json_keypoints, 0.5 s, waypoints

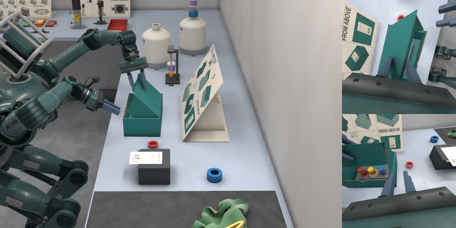R 439 -152 136, 85 0 -53, 7 -99 12, 24. L 526 -10 166, 22 -36 -91, -97 3 -25, 38. Base. Camera 609 -1720 978, 2 88 -48, 100 -3 0
{"right": {"points": [337.1, -151.8, 198.8, 437.6, -130.4, 133.0, 440.7, -173.9, 138.2]}, "left": {"points": [499.0, 32.9, 274.5, 497.5, -9.3, 158.4, 553.9, -10.8, 172.9]}, "base": [0.0, 0.0, 0.000]}

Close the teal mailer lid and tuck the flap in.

{"right": {"points": [351.1, -254.4, 238.9, 432.6, -232.4, 147.1, 459.8, -282.2, 184.4]}, "left": {"points": [465.7, 33.8, 242.5, 488.0, -8.8, 128.8, 539.7, -10.2, 154.1]}, "base": [0.1, 0.0, 0.000]}
